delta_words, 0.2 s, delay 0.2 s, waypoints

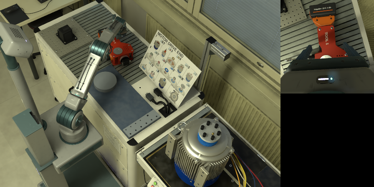R -137 1654 1668, -15 92 37, 92 -1 39, 107. Base. Camera 1798, 1 81 59, 100 -2 0

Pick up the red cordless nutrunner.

R left 11 down 19 away 25 tipaway 0 B500500499
